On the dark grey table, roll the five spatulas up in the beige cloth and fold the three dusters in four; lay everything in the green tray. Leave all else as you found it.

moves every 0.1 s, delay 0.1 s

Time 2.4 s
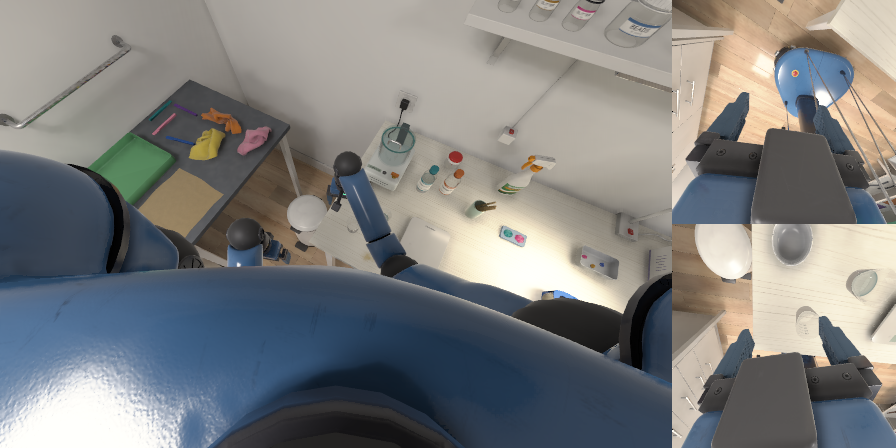C568 R509688345500600500598500482094e541643273 L450679293500600500598500482094e450638215 E510569

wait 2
R501496500501500500500 L499501509500502500500
R501492500503500499500 L498503520500505500500
R502488500505500499500 L497505532500507500500
R503484500506500499500 L496507539500509500500
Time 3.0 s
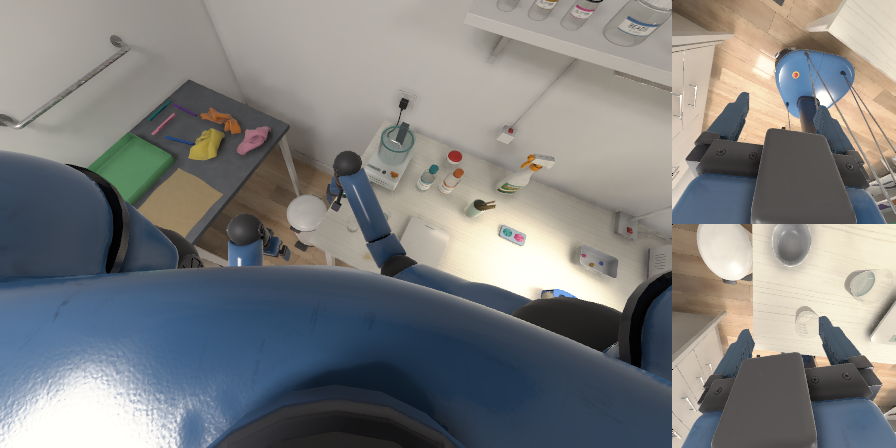C568 R509686345501600502598500482094e542643273 L449680297500600500598500479094e451641220 E510569

R503483500506500499500 L496507543500510500500
R503483500506500499500 L496507543500510500500
R504483500507500499500 L495507541500510500500
R505485499506500499500 L492506536500511500500
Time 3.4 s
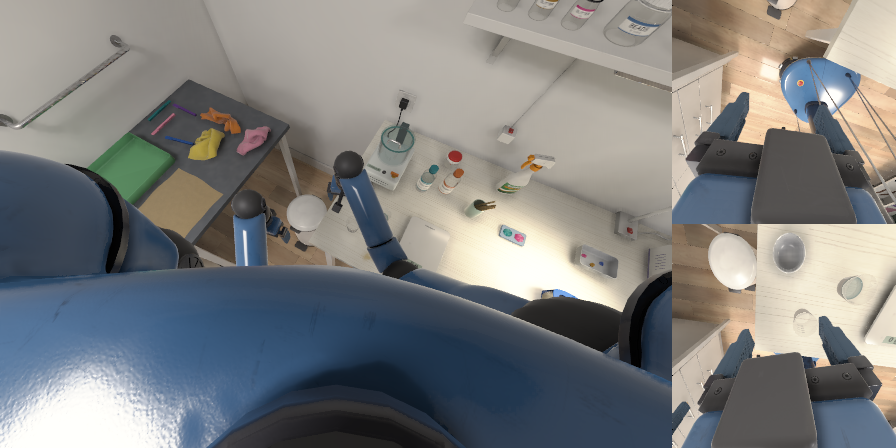C569 R511679345502599512598500482094e542644269 L448683315500600500594500465094e451648239 E510569

R507489498505500499500 L485503523501514500500
R509492498504500499500 L478501510501516500500
R511493497503500499500 L475501504500516501500
R511493497503500499500 L475501503500516501500
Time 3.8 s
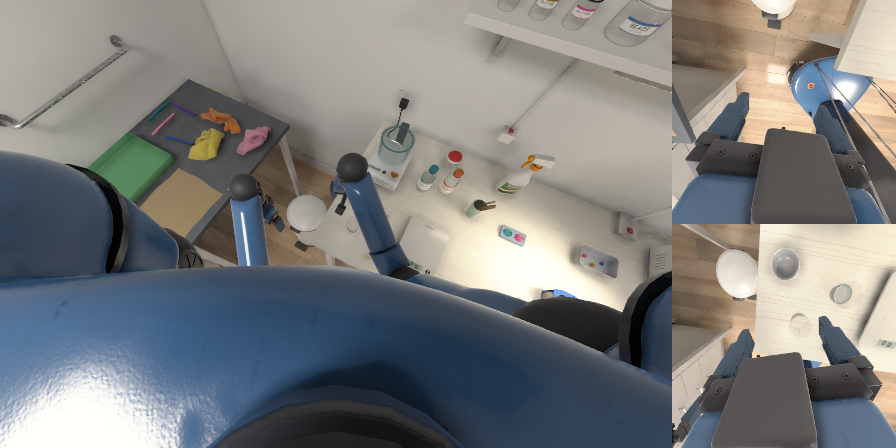C569 R514674344503598520598500482094e544646266 L441685326501600500584499446094e451650250 E510569

R511493497503500499500 L475500504500516500500
R511494498503500499500 L475500504500516500500
R511494498503500499500 L475501505500517501500
R511494497503500500500 L475501505500517501500
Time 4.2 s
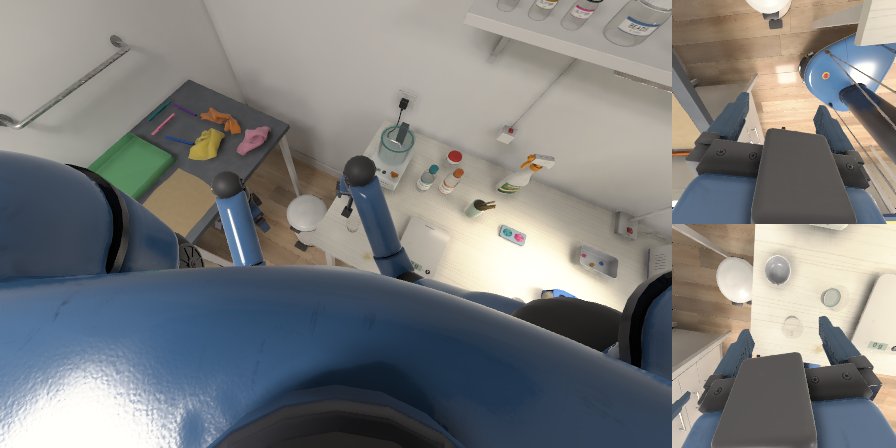C569 R519671343504597524598500482094e546647263 L430686328501600500569499427094e452650255 E510569

R511494497503500500500 L475501504500516500500
R511494497503500499500 L475500503501516500500
R511494498503500499500 L477500500501517500500
R510495498503500499500 L479500496500517501500
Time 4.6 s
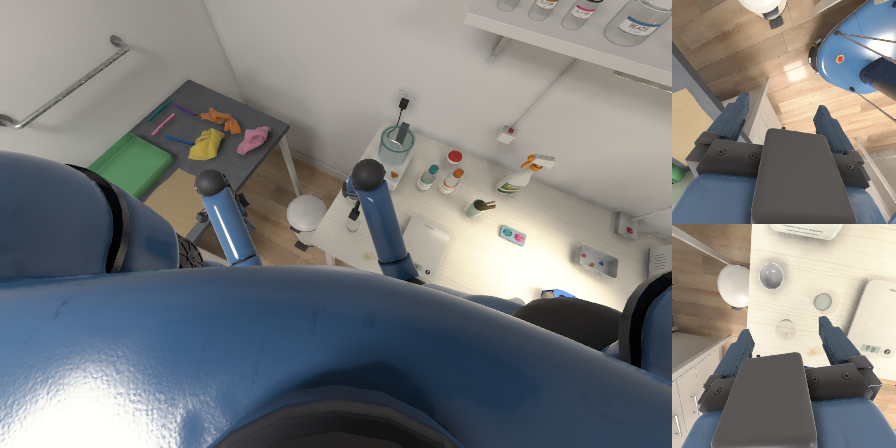C569 R524668342505596529598500483094e548648259 L419686330501600500548500412094e450650260 E510569

R509495497503500499500 L480501492500516501500
R509495497503500500500 L481501490500516500500
R509496497503500500500 L482501489500517500500
R509496498502501499500 L482500489500517501500
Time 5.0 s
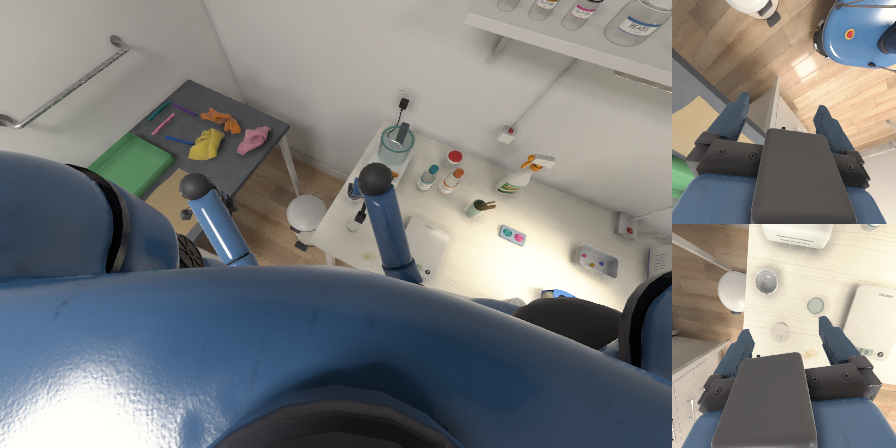C569 R528666341506594533598500483094e550649256 L410687327501600500524500403094e449650261 E510569

R509496498502501499500 L481500489500516501500
R509496497503500500500 L481501490500516500500
R509496497503500500500 L482501490500516500500
R508496498502500499500 L482500489500517501500
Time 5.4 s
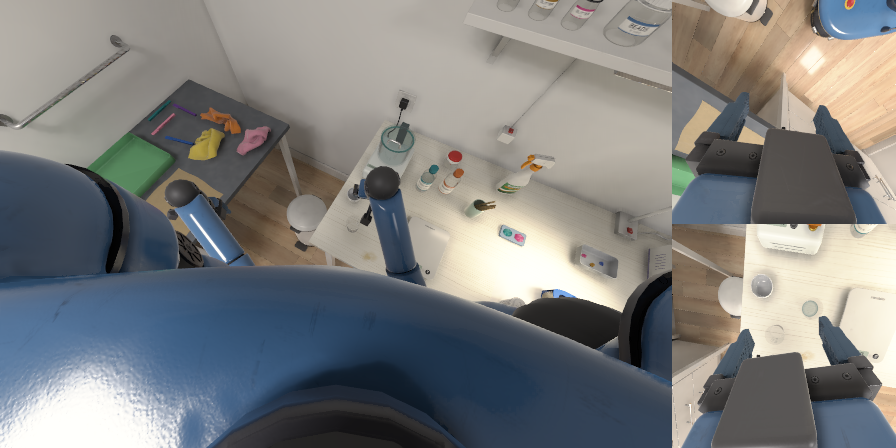C569 R532664340506593537598500482094e552649253 L402687322500600500499500400094e449650261 E510569

R509496498502500499500 L482500489500517501500
R509496498503500499500 L482501490499516500500
R507497498 L485501492499513500500
R504498498501500500500 L490500494500509500500
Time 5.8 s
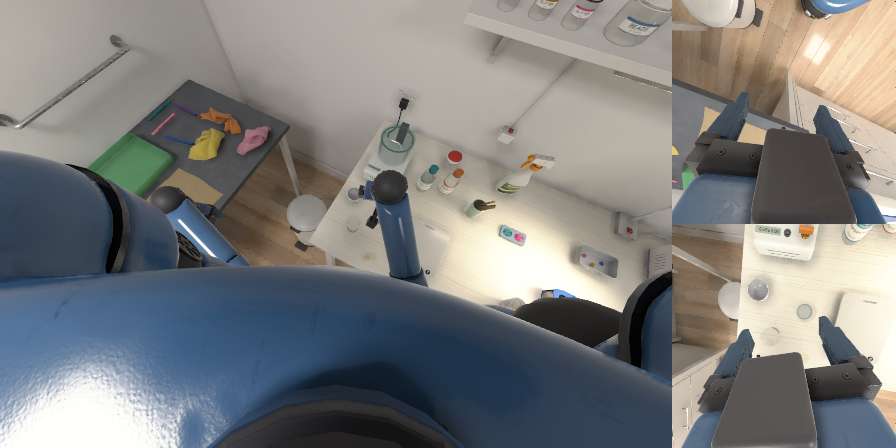C569 R536662339507591540598500482094e553650250 L393687318500600500473500404094e447650263 E510569

R502499499 L495500497
L499500499500501501500
hold
L500499500500500500500
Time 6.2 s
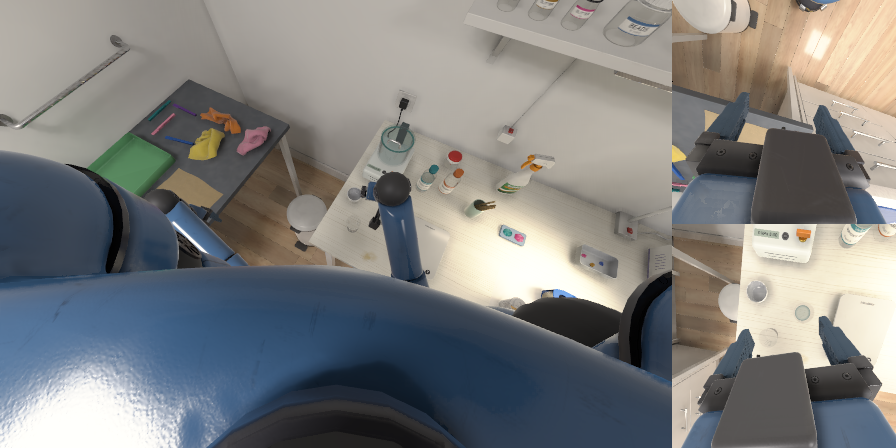C569 R537662339507591541598500482094e553650249 L391688316500600500465500406094e447650263 E510569

hold
L500500500
L504500502500497500500
L509499505500493499500
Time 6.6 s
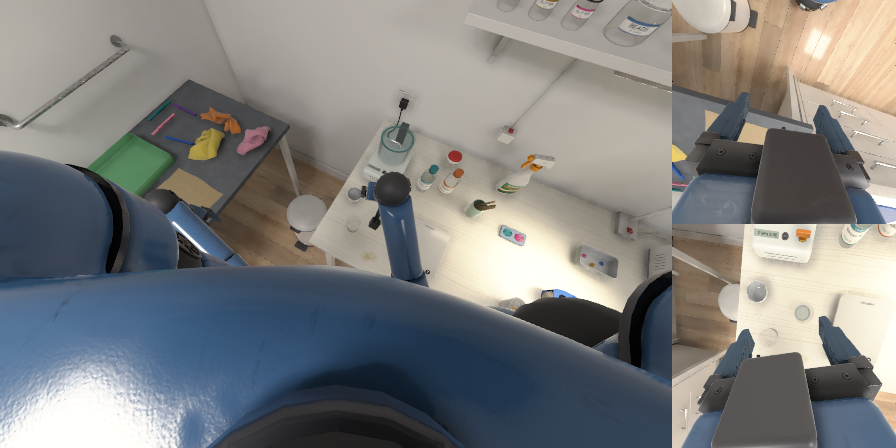C569 R537662339507591541598500482094e553650249 L391687316500600500465500406094e447650263 E510569

L514498507500489499500
L518498509500485499500
L520499510500484499500
L520499510500484498500
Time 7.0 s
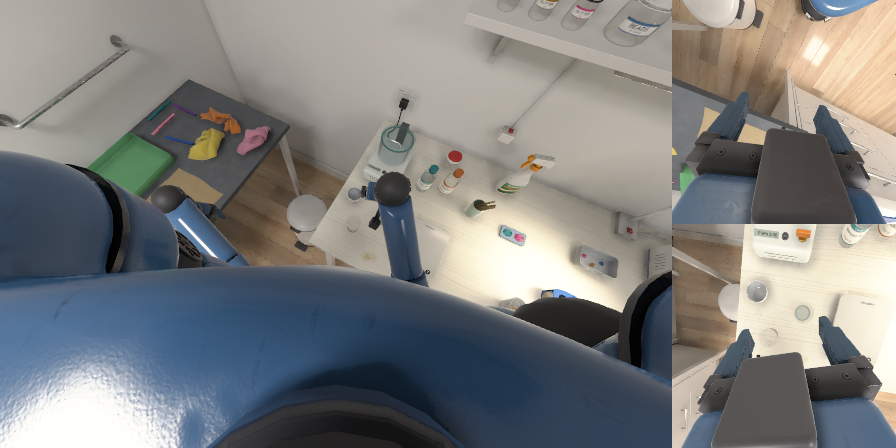C569 R537662339507591541598500482094e553650249 L396687319501600500481500402094e448650262 E510569

L519498510500484498500
L519498510500484499500
L520498510501485499500
L520498510501485498500
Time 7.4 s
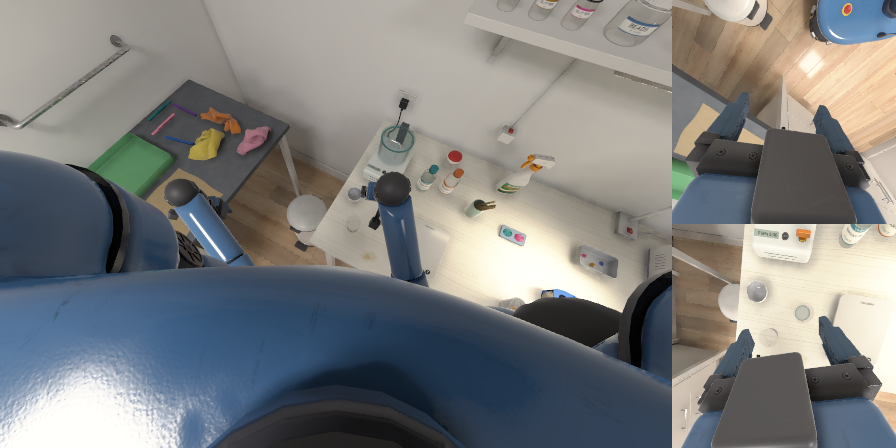C569 R537662339508591541598500482094e553650249 L405686324503600500506500400094e449650262 E510569

L519498510500484498500
L519498510500484498500
L519498511500484498500
L519498510500485498500
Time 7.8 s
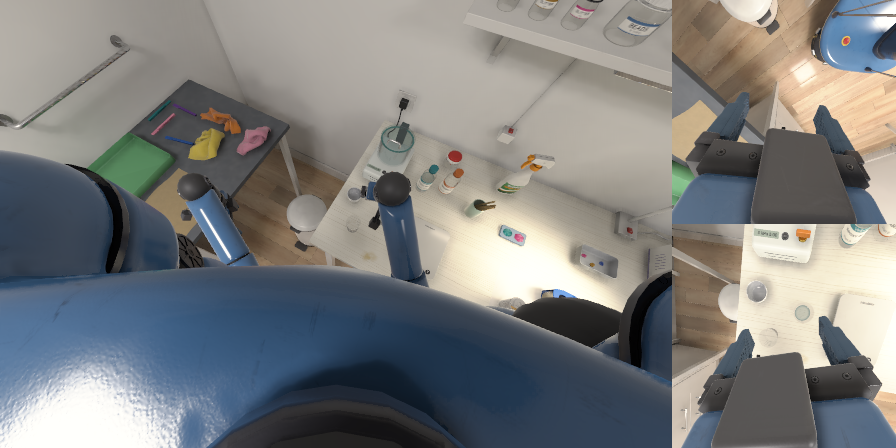C569 R537662339507591541598500482094e553650249 L414685328505600502529500404094e449650261 E510569

L521497509501485498500
L524495508502485498500
L527492506504485497500
L530489503505485496500
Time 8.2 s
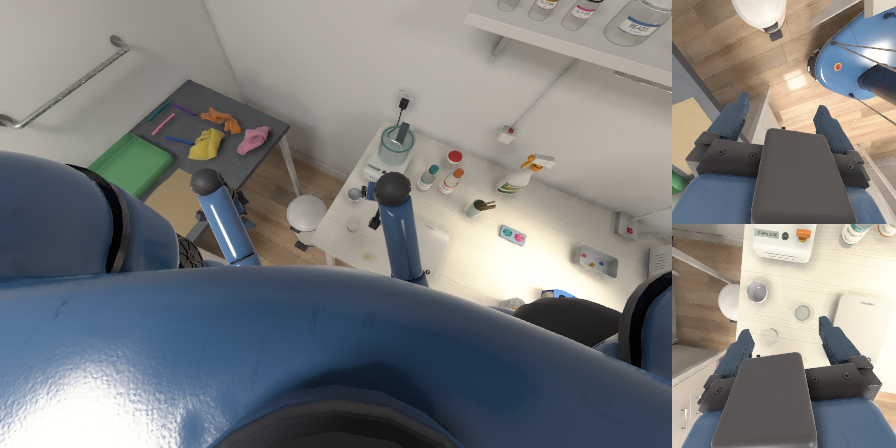C569 R537662339508591541598500482094e553650249 L423684332507600504551500414094e450650260 E510569

L531488503506486496500
L531488503506486496500
L531488503506486495500
L531488503506486495500
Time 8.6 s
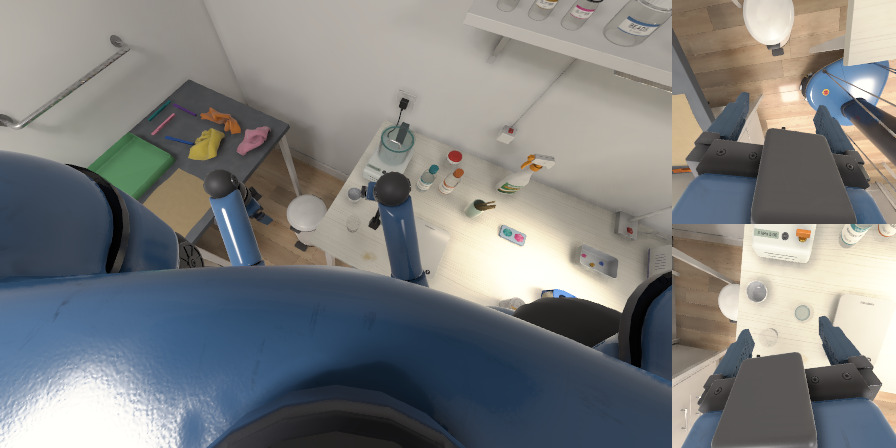C569 R537662339507591541598500482094e553650249 L437679334510598515569504428094e452650254 E510569

L531488503506486495500
L531488503505486496500
L531488503505486496500
L530488503506486495500
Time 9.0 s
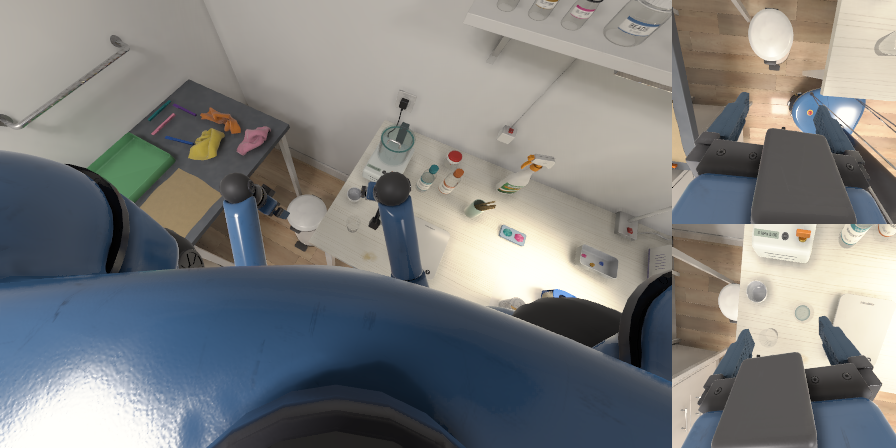C569 R537662339508591541598500482094e553650249 L451674335512596525583505445094e451649247 E510569

L530488503506486495500
L530488503506486496500
L531487503506485496500
L530488502505486495500
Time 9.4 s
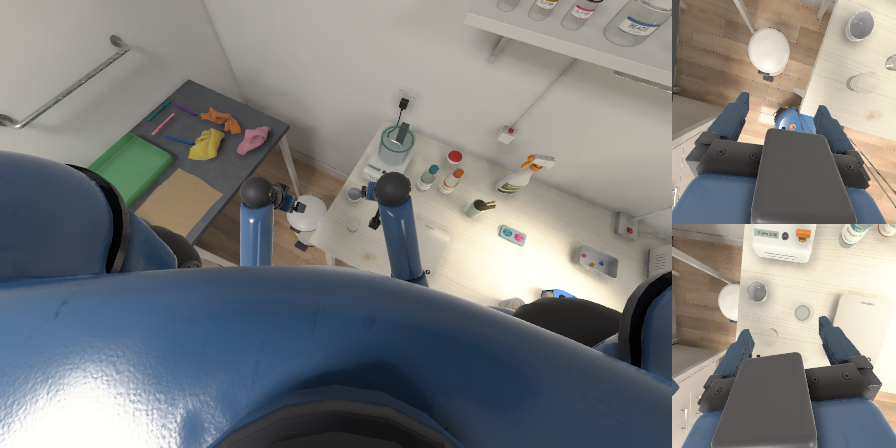C569 R537662339507591541598500482094e553650249 L464669336511592537593503464094e448649244 E510569

L524490502504489496500
L516493502503492497500
L509497501
L503499500
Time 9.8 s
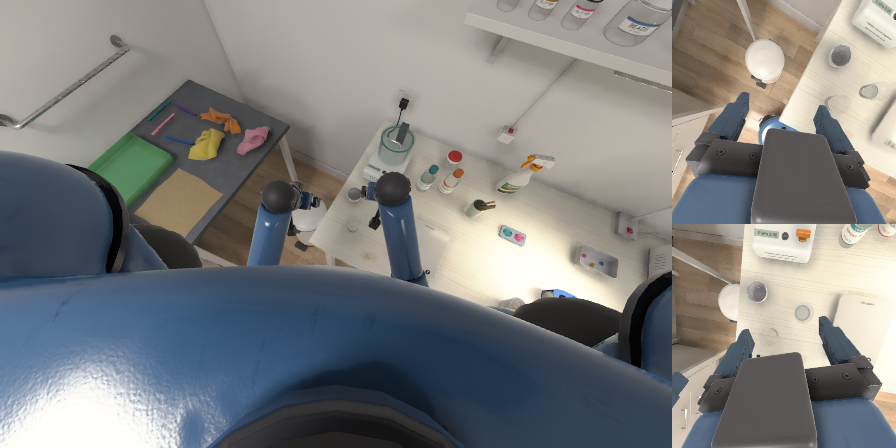C569 R537662339507591541598500482094e553650249 L475664337508589544598500482094e445649245 E510569

L500500500500500500500
hold
hold
B500502505
B500506515
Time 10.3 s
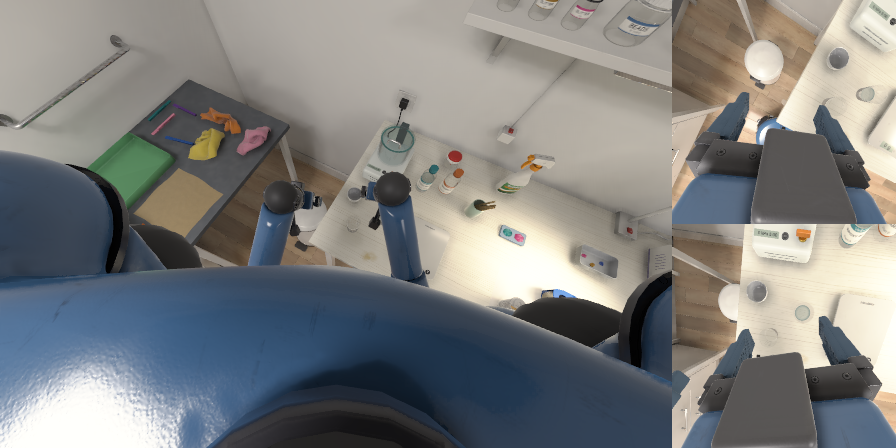C569 R537662339507591541598500482094e553650249 L476664337508589545598500482094e445649246 E510569

B500510526
B499514535
B499517545
B499520553
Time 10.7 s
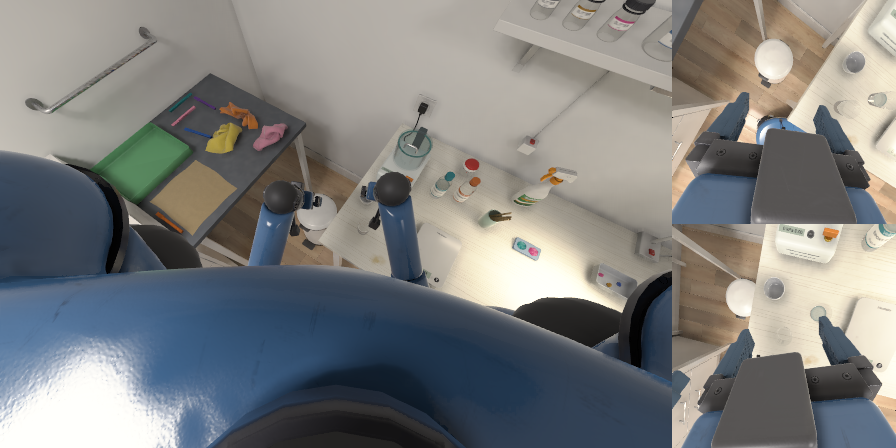C569 R537662339507591541598500482094e554650248 L475664337508589544598500482094e445649246 E510569

B499523560
B498525566
B498527572
B498528575
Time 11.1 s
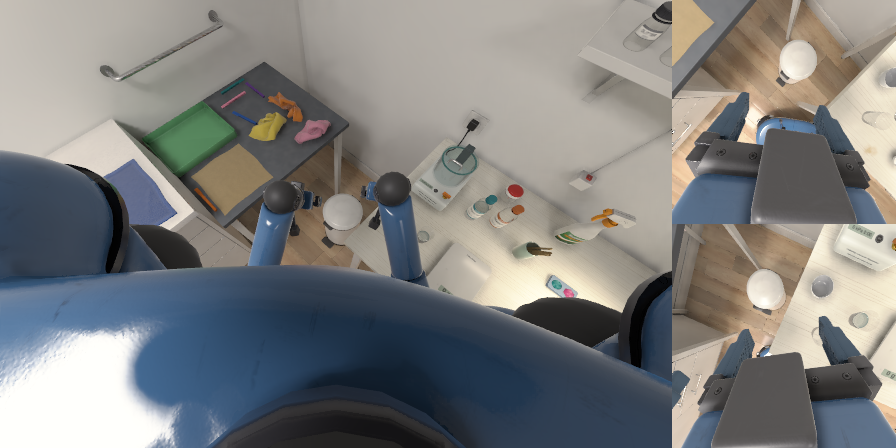C569 R537662339507591541598500482094e555650247 L475664337508589544598500482094e446649247 E510569

B497529577
B497530578
B498529577
B498528575
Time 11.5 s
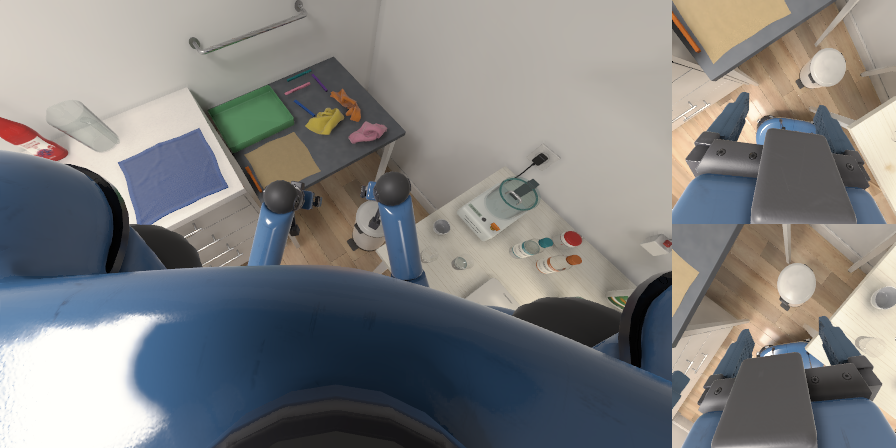C569 R537662339508591541598500482094e556650247 L476664337508589544598500482094e447649247 E510569

B498527571
B498525566
L500499499 B498522560
B499520553
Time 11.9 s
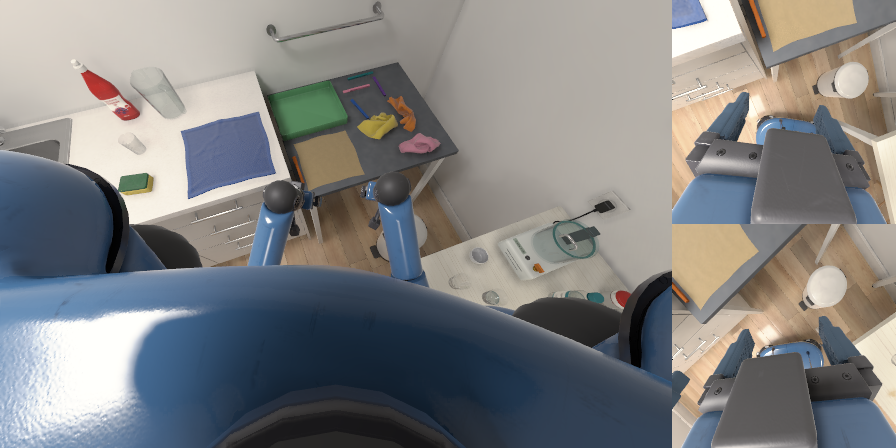C569 R537662338508591541598500482094e555650247 L476664337508589544598500482094e447649246 E510569

B499517544
B500513535
B500509525
B500505515
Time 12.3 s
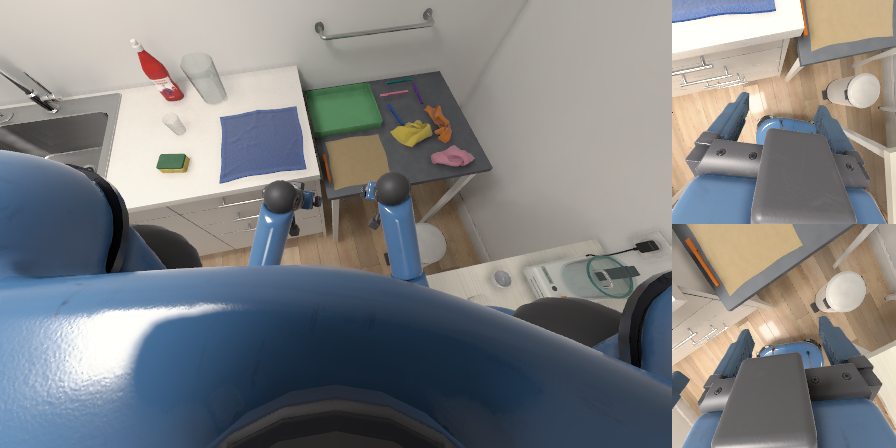C569 R537662339508591541598500482094e555650249 L476664337509589544598499482094e446649246 E510569

B500502506
B504499505
B510497512
B516496521
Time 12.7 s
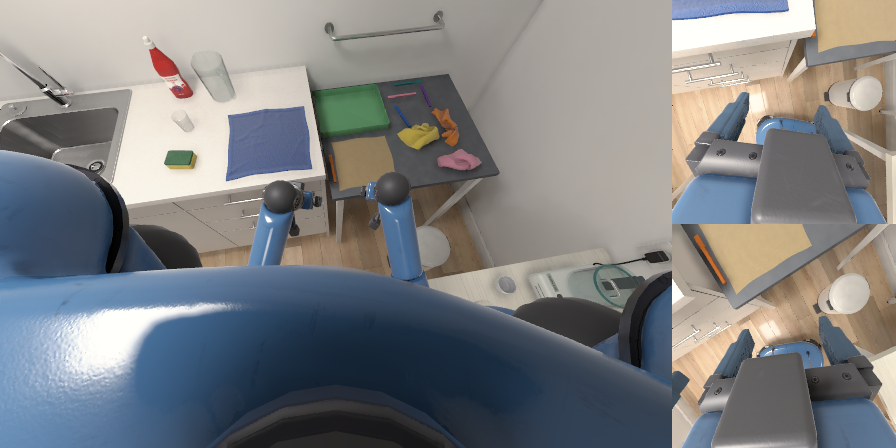C568 R537662339508591541598500482094e553650249 L476664338508589545598500482094e444649246 E510569

R501501503500500500500 B522495528
B527493535
R500501502 B531492540
B534492545
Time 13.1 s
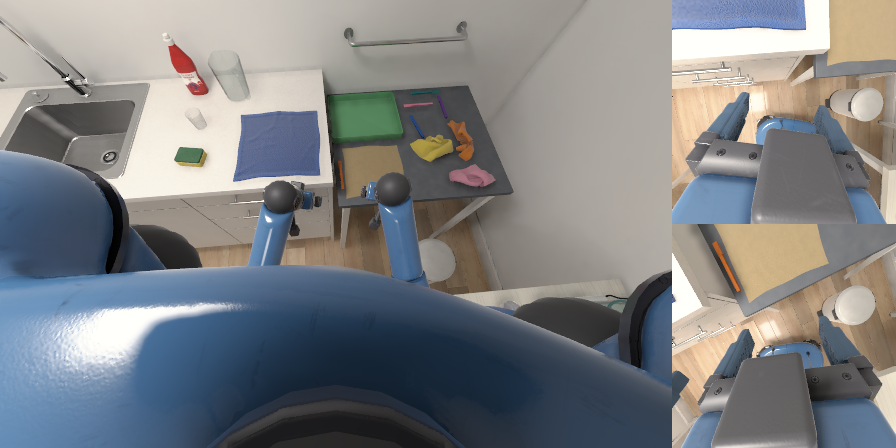C569 R537662339508591542598500482094e553650247 L476664337508589545598500482094e444649245 E510569

B537491548
B539490551
B540490552
B540491552
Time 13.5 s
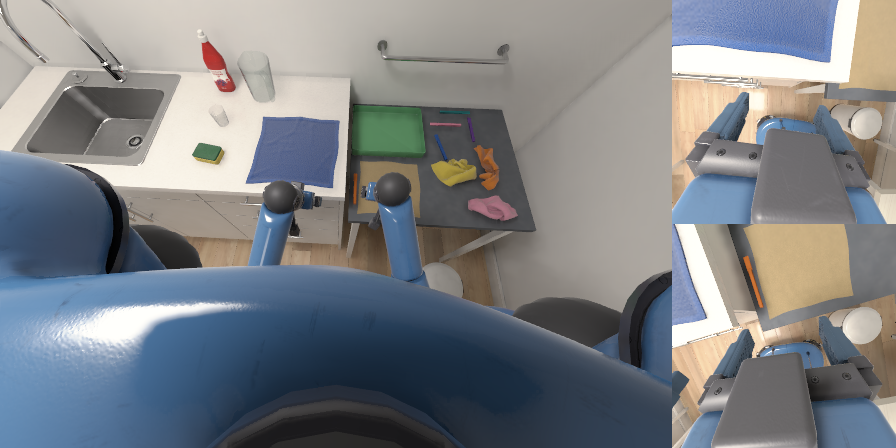C568 R537662339508591542598500482094e553650246 L475664338508589545598500482094e444649245 E510569

B539491551
B536491548
B533492544
B530493540
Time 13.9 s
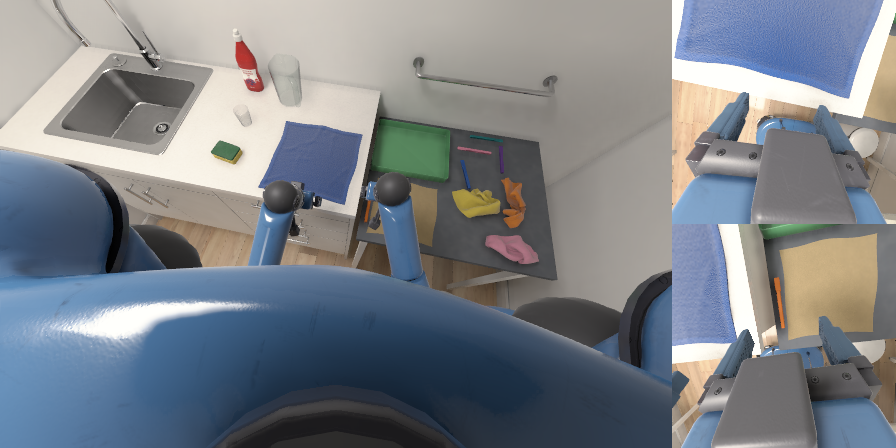C569 R537662338507591541598500482094e553650246 L475664337508589544598500482094e444649244 E510569

B526494534
B520494527
B514496519
B509497512
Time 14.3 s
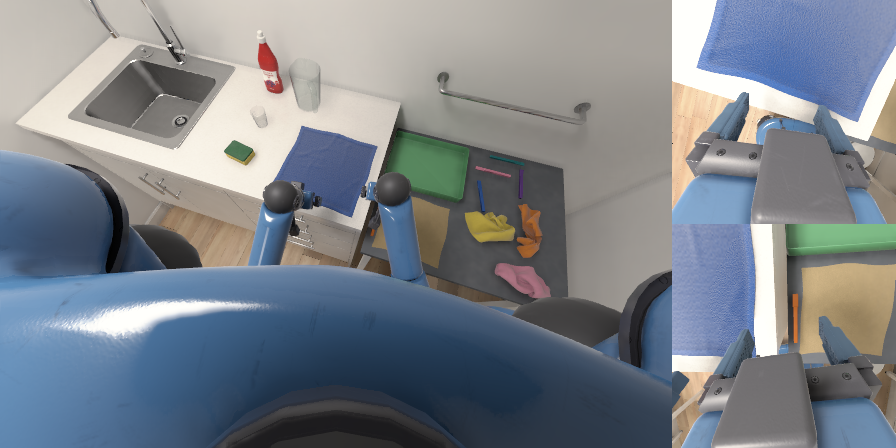C569 R537662338508591541598500482094e553650247 L475664337508589544598500482094e444649244 E510569

hold
hold
hold
hold
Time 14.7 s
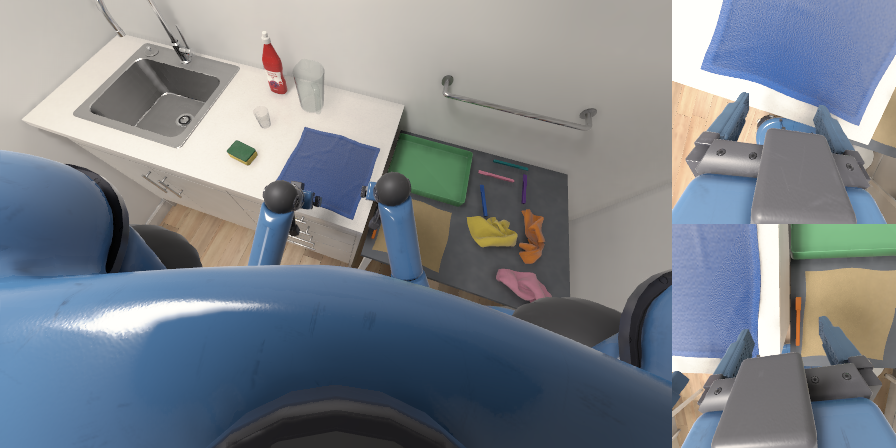C569 R537662339508591542598500482094e553650249 L475664337508589544598500482094e445649246 E510569

hold
hold
hold
hold
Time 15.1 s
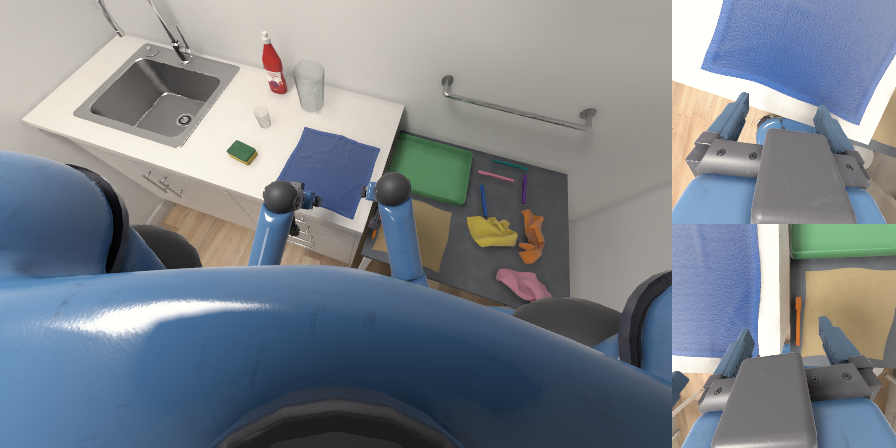C569 R537662339508591542598500482094e553650249 L475664337508589544598500482094e444649245 E510569

hold
E497498
E479489
E449473
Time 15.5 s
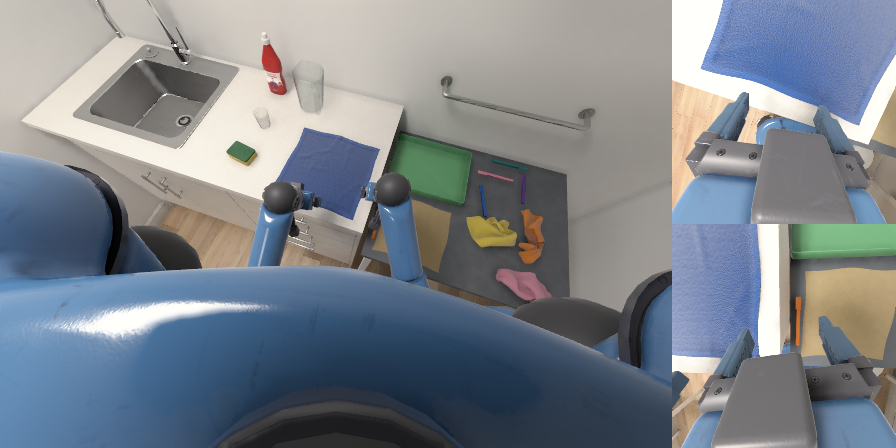C568 R536662339507591542599500483094e553650250 L475664337508589545599500483094e445649245 E509568

E417456
E397444
E395443
E413453
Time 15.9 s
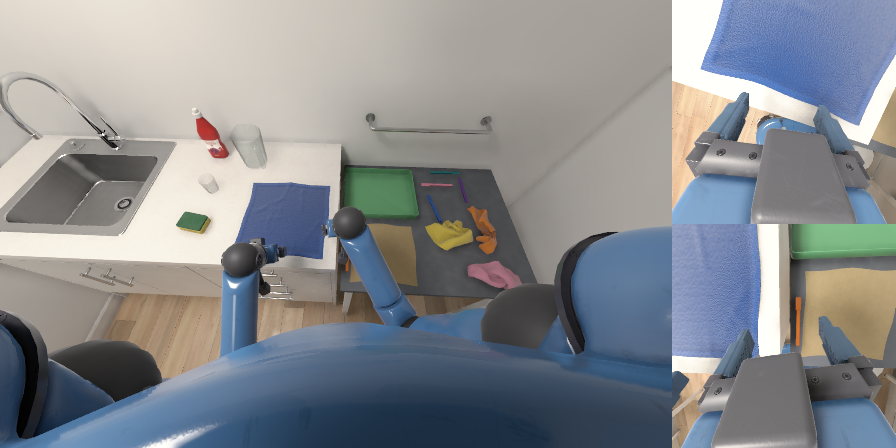C557 R499665341492591542598500518094e546653263 L442667319492589544598500518094e445652222 E489558

E445470
hold
hold
hold
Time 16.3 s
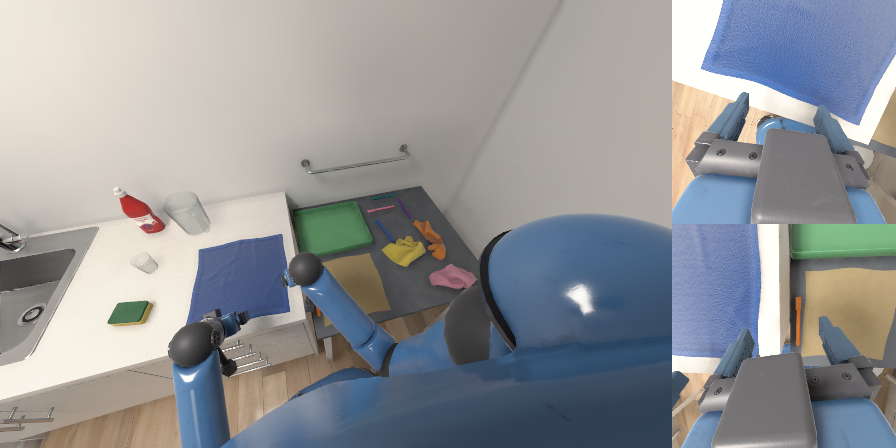C550 R473667336483591538591500541094e538655272 L423669300481589541591500542094e450654207 E475550

hold
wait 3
B501499500
B503497500
B504496500
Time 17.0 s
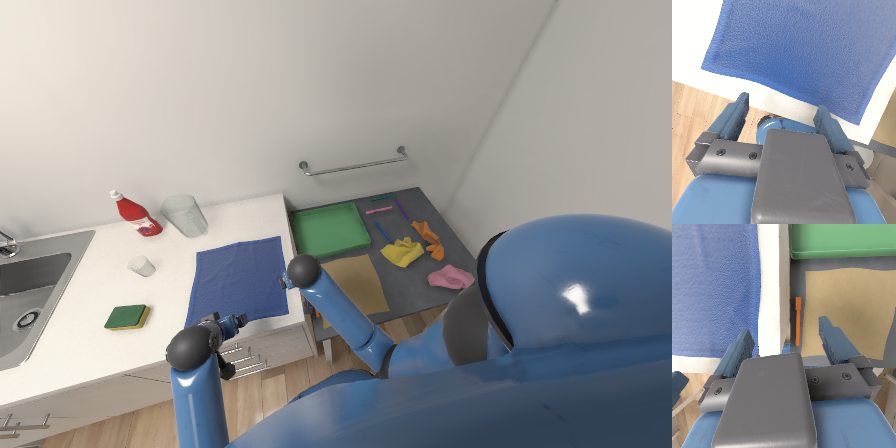C550 R473667336482591538591500542094e538655272 L423669299481589541591500542094e450654207 E475550

B505494500
B506494500
B507493500
B506494500
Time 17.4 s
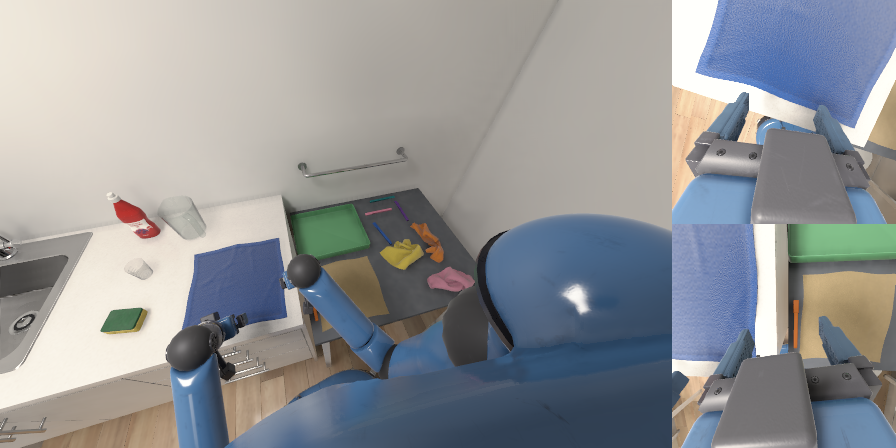C550 R473667336482591538591500542094e538655272 L423669299481589541591500542094e450654207 E475550

B504495500
B503497500
hold
hold
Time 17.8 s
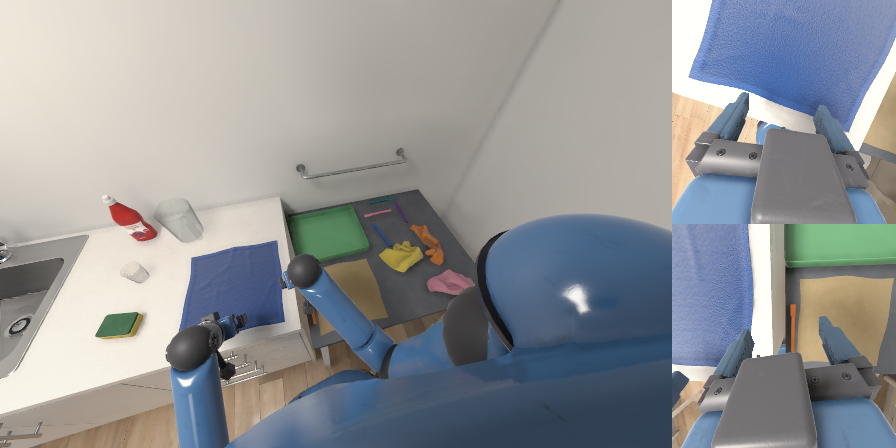C550 R473667336482591538591500542094e537655271 L423669299481589541591500542094e450654206 E475550

hold
hold
hold
hold
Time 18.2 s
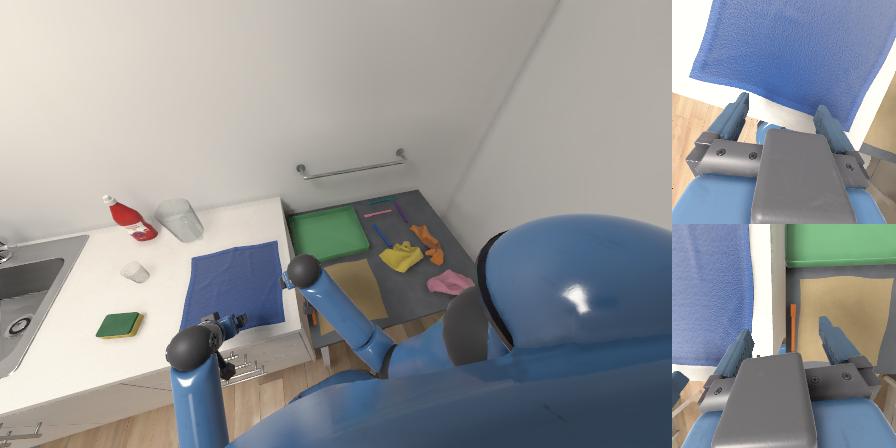C550 R473667336482591538591500542094e538655272 L423669299481589541591500542094e450654207 E475550

hold
hold
hold
hold
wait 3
